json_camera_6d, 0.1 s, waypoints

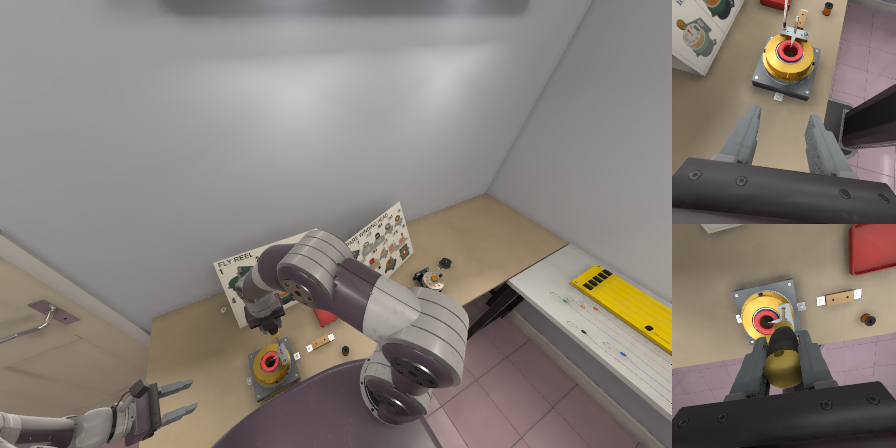R -195 306 677, -1 72 69, 90 -29 32, 32. L -392 458 594, 55 23 80, 56 61 -56, 50. Base. Camera 947, 0 -73 -69
{"right": {"position": [-0.195, 0.306, 0.677], "rotation": [-0.430, -0.626, 0.650, 0.903, -0.288, 0.321], "gripper": 0.032}, "left": {"position": [-0.392, 0.458, 0.594], "rotation": [0.615, -0.761, -0.206, 0.560, 0.606, -0.565], "gripper": 0.050}, "base": [0.000, 0.000, 0.000]}

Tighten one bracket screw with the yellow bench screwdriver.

{"right": {"position": [-0.191, 0.309, 0.676], "rotation": [0.470, -0.609, 0.638, 0.882, 0.331, -0.334], "gripper": 0.000}, "left": {"position": [-0.393, 0.458, 0.595], "rotation": [0.619, -0.758, -0.205, 0.556, 0.608, -0.567], "gripper": 0.050}, "base": [0.001, 0.000, -0.001]}
